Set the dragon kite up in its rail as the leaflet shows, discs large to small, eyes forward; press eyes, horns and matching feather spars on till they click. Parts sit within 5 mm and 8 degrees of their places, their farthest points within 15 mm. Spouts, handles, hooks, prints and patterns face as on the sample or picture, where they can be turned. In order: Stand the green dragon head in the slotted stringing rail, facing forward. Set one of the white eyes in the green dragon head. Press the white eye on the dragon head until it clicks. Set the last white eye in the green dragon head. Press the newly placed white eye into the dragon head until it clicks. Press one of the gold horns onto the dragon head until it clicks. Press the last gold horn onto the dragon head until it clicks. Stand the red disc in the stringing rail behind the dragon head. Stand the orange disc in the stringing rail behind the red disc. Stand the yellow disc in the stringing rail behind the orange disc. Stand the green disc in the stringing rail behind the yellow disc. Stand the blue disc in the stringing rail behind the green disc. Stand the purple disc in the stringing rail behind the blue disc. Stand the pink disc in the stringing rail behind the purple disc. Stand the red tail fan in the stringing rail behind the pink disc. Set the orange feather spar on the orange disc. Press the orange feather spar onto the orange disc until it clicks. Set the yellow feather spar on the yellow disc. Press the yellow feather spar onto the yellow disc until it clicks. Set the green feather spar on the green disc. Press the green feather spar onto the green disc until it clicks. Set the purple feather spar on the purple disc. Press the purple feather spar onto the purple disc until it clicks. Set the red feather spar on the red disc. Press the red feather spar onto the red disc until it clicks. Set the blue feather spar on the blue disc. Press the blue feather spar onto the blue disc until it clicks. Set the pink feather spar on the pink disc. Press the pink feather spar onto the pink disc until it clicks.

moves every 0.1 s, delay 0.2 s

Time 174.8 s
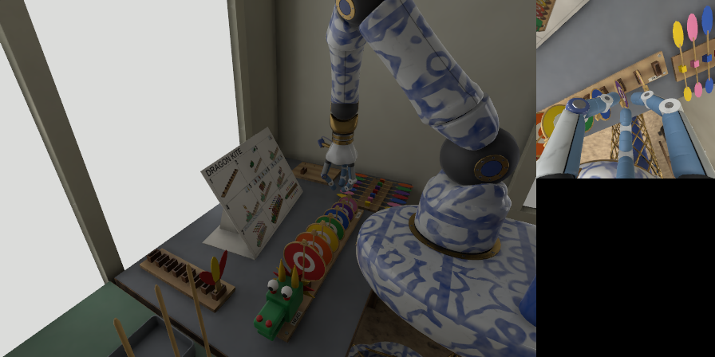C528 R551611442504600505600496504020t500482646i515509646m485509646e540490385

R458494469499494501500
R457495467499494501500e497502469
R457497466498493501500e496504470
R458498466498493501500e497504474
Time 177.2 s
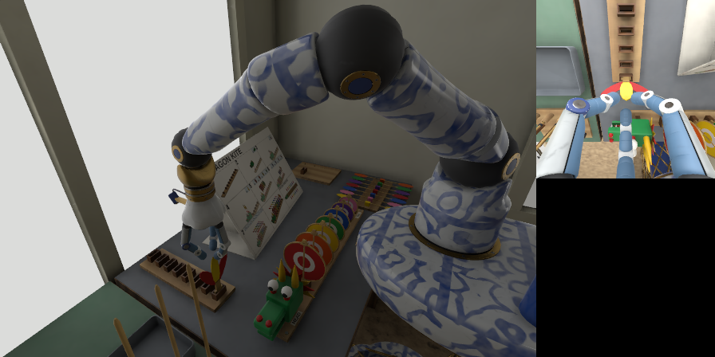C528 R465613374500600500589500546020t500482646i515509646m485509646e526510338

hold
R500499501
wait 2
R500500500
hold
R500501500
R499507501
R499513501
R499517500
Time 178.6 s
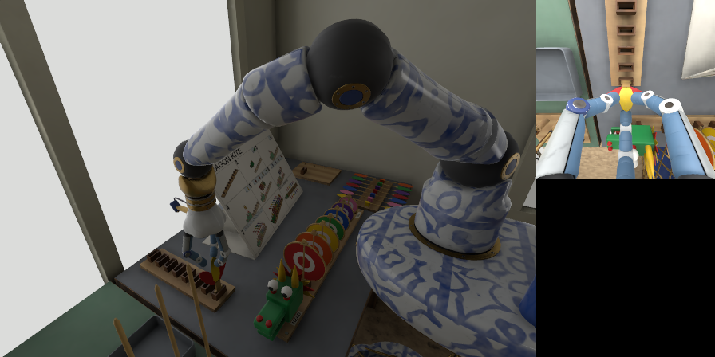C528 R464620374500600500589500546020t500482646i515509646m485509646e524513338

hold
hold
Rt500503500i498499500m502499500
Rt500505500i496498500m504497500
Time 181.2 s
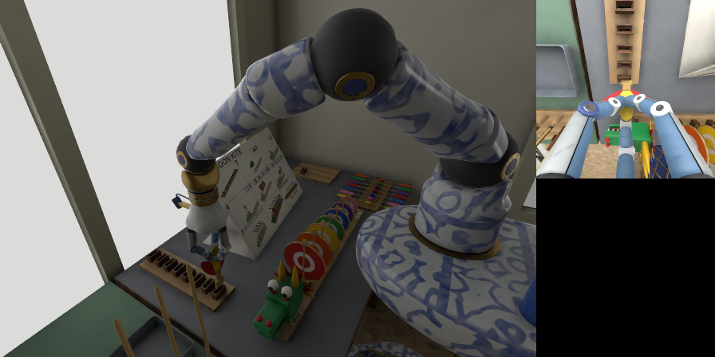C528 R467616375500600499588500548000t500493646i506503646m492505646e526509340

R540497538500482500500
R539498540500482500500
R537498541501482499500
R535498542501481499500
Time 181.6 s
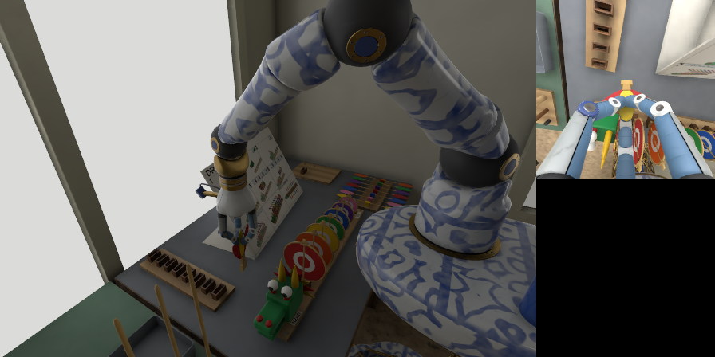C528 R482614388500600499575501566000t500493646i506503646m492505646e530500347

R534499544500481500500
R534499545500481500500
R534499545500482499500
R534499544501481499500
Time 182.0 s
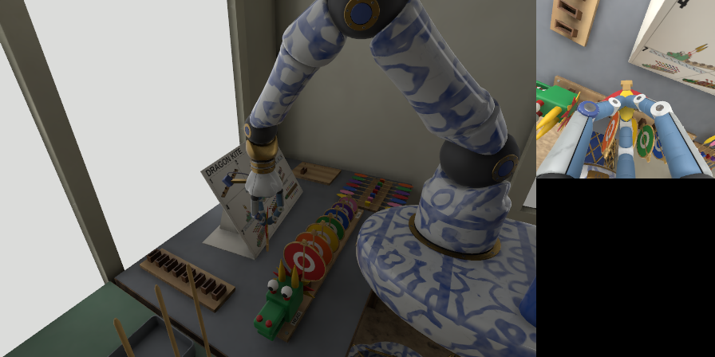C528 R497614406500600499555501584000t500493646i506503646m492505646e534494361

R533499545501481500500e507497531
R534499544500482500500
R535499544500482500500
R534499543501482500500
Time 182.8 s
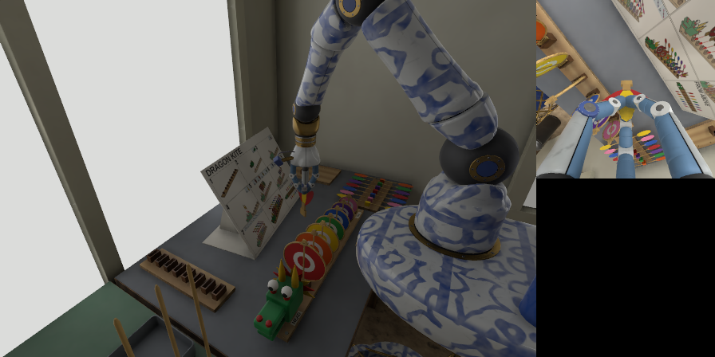C528 R527613443500600500503500600000t500493646i506503646m492505646e542491390

R544498528501482500500
R545499522500483499500
R544499514500485499500
R541500506500486500500
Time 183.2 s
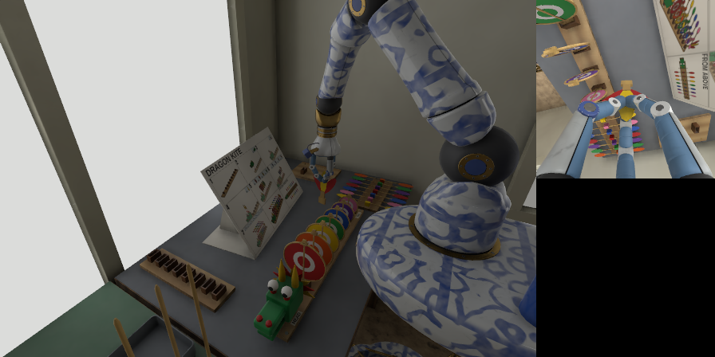C528 R545612458500600500476500597000t500493646i506503646m492505646e551490402

R536502498500490500500e516495506
R533504494500493499500
R522505493
R513506495
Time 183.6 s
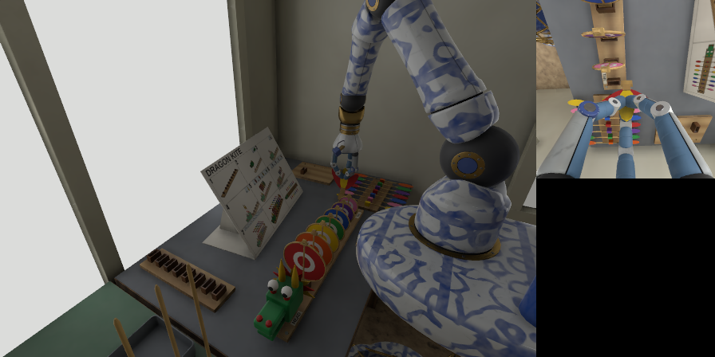C528 R563612461499600499457500590000t500493646i506503646m492505646e560488408

R505504497500500500500
R501502499
hold
hold
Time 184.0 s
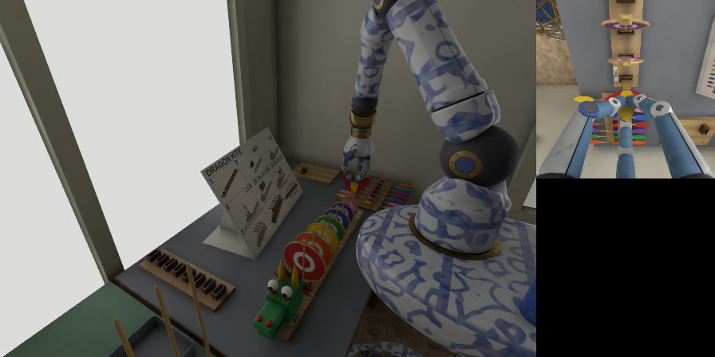C528 R570615459500600500454500589000t500493646i506503646m492505646e563488409

R500503500500502499500
R500506501500503498500
R500509501500502498500
R500511500
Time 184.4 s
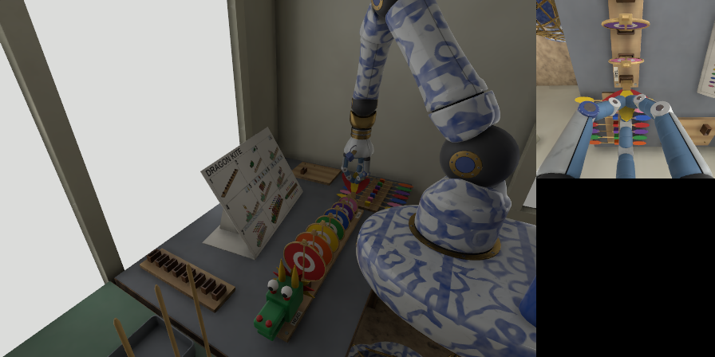C528 R570616459501600500456501590000t500493646i506503646m492505646e563488410

R500512500
R500512500
R500511500
R500509500
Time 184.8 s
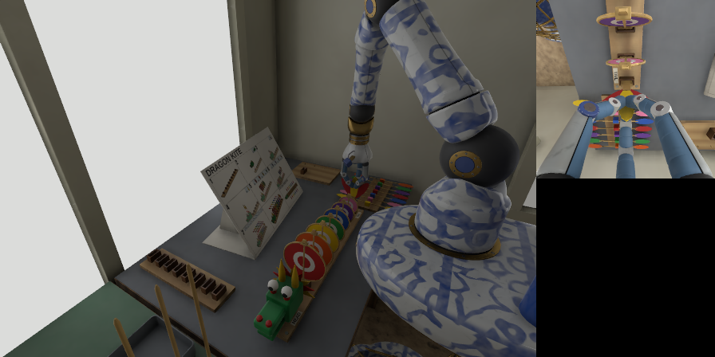C528 R570620459502600499457501590000t500493646i506503646m492505646e561491412

R500505500
hold
Rm510493494
R500501500
Rt500506497i492496496m508495495
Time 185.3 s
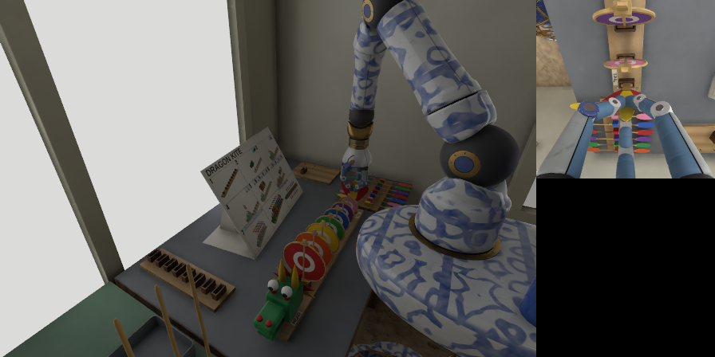C528 R570623459502600500457501590000t500493646i506503646m492505646e561493415

Rt500502499i497499499m503498499
Rt500499500i501500500m500501500
Rt500499500i501501500m499501500
Rt500498500i502501500m499501500
Rt500498499i502501499m498501499
Rt500494500i505503500m495502500
Rt500491500i508505500m493504499
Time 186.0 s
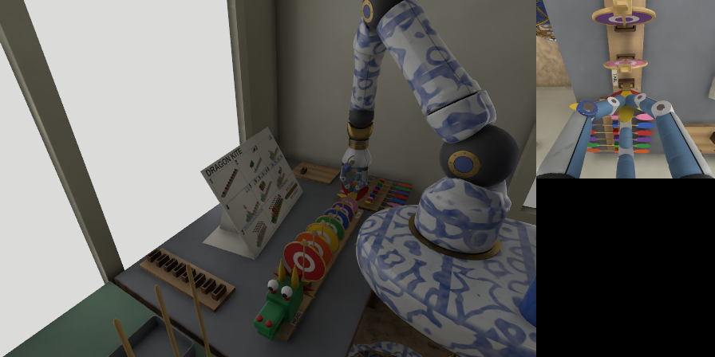C528 R570624459502600500457501590004t500491646i508504646m490506647e561493415

Ri507505501m495503500
hold
R500498500
R500491500
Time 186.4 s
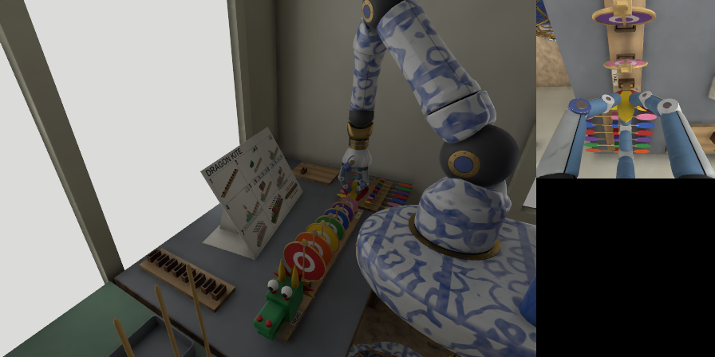C528 R570624459502600500457501590018t500483646i514508646m485509646e561493415

R500482500
R500475500
R500471500
R500466500
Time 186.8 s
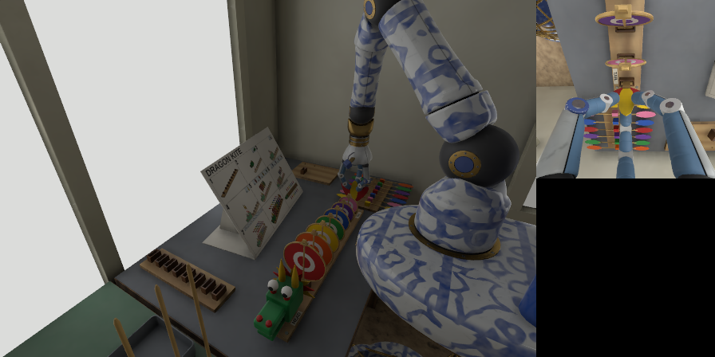C528 R570620459502600500457501590021t500481646i516509646m484509646e561491412

R501463500
R501467500
R500476500
R500488500
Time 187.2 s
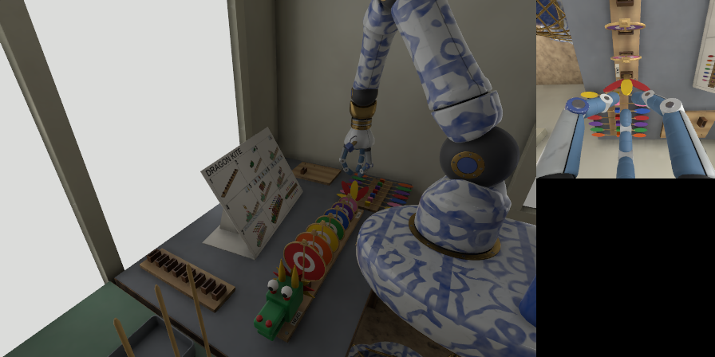C528 R570606459502600500457501590021t500481646i516509646m484509646e564484403

R500496500
hold
hold
hold
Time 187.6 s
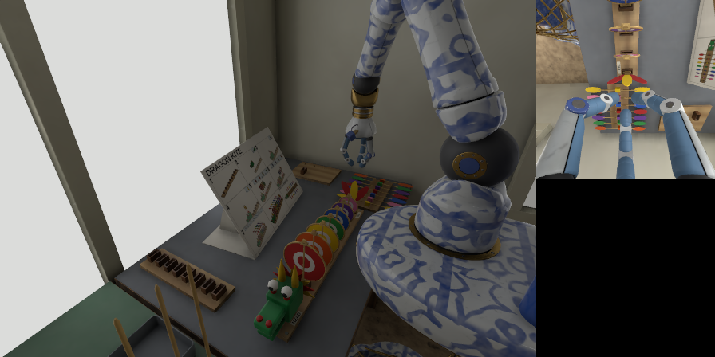C528 R570599459502600500457501590021t500481646i516509646m484509646e566481399

hold
hold
B496498500
B486493500
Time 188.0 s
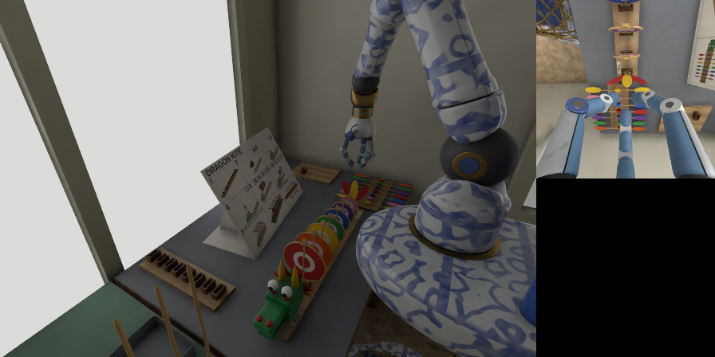C528 R570599459502600500457501590021t500481646i516509646m484509646e566481399

B474486500
B467482500
B465482500
B470485499
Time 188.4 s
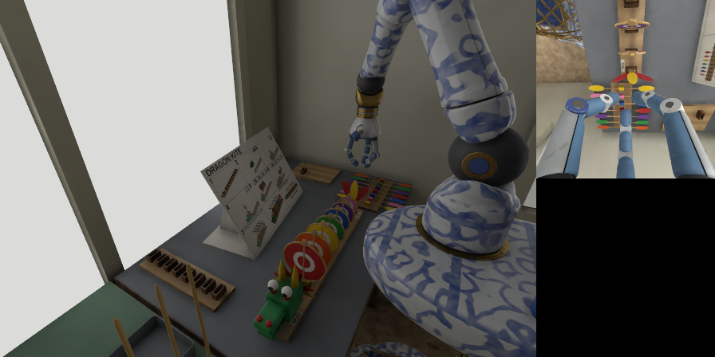C528 R576599459502600500457501590021t500481646i516509646m484509646e572481399

B480490499
hold
hold
hold
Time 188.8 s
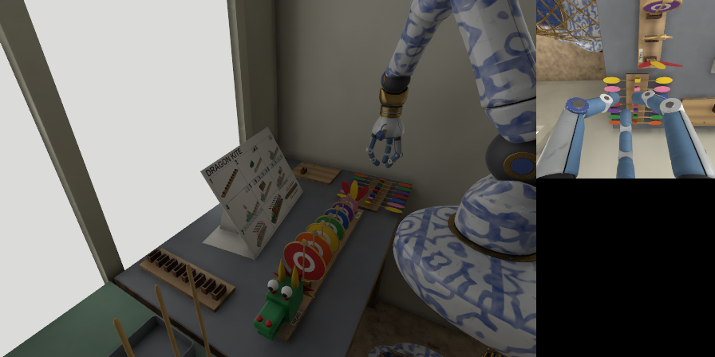C528 R591599457502600500457501590021t500481646i516509646m484509646e586481397

hold
hold
hold
R500500501t500499500i501501500m499501500
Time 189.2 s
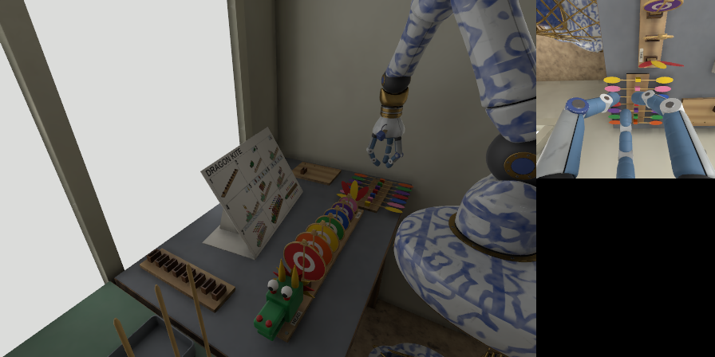C528 R590599458502600500457501590021t500481646i516509646m484509646e586481397

R503501505t500494500i505503500m494503500
R507503511i505503500
R512510521499500501500
R516518530
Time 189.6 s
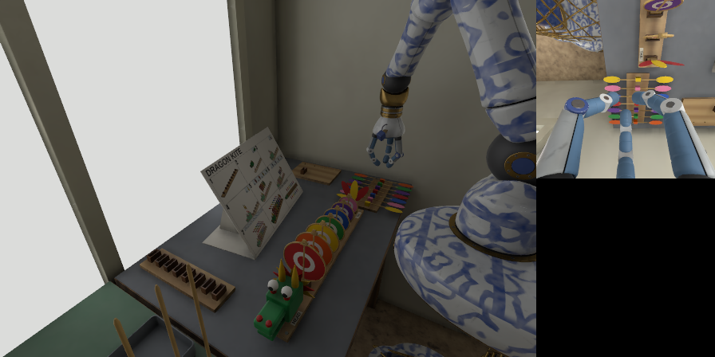C528 R591599458502600499457501590024t500480646i517510646m483510646e586482398

R519525537499500501500
R521528540499500501500
R521530541500500502500
R520531541500500502500
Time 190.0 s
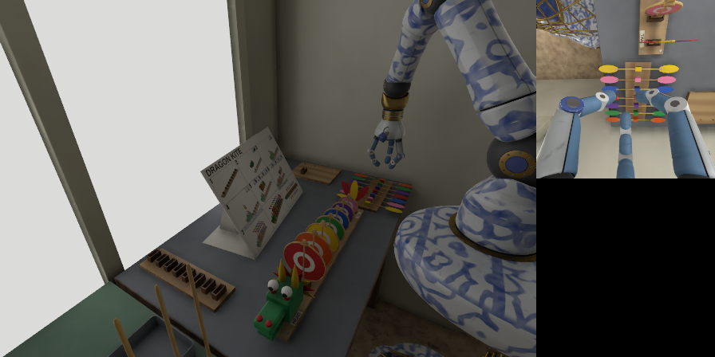C528 R597606470501600498457503590034t500475646i521512647m478512646e586489411

R520531541500500501500
R519531542500500501500
R518531541500500502500
R518531539500500502500
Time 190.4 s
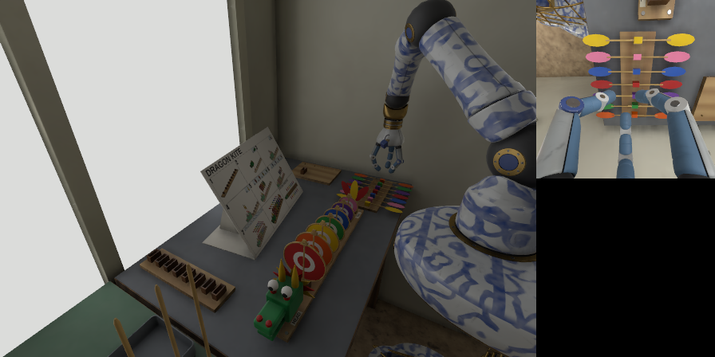C528 R606620487499600495457504590034t500475646i521512647m478513646e590505429

R515528532
R512524524501500501500
R507518515
R503512508
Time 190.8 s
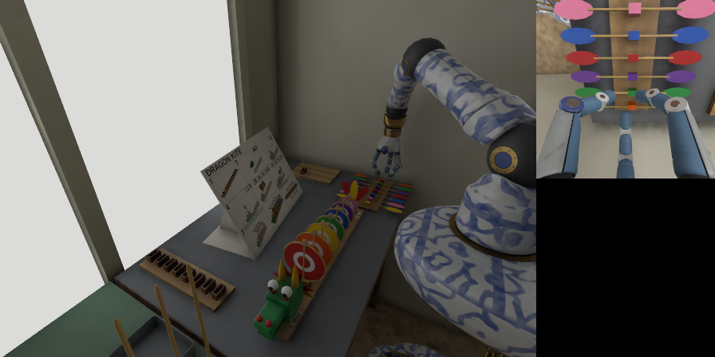C528 R613633503497600494457504590034t500475646i521512647m478513646e598524442

R501506503
R500502500500500500500
hold
hold
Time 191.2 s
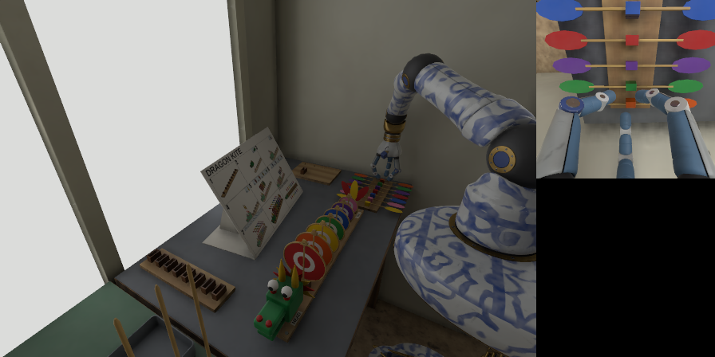C528 R615638507496600494457503590034t500475646i521512647m478513646e600531445

R499503505
R498508510
R498512508
R499513503
